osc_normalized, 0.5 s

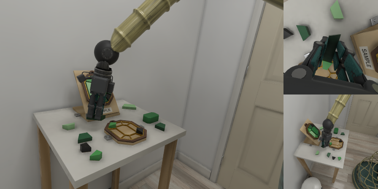R 737 57 74, 10 10 -99, 75 -66 0, 25. Base. Camera 196 348 325, 69 -68 -26, -68 -73 11

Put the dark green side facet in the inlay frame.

[-0.245, -0.322, -0.001, -0.002, 0.003, -0.578, 1.00, 0.000, 0.000, 0.000]
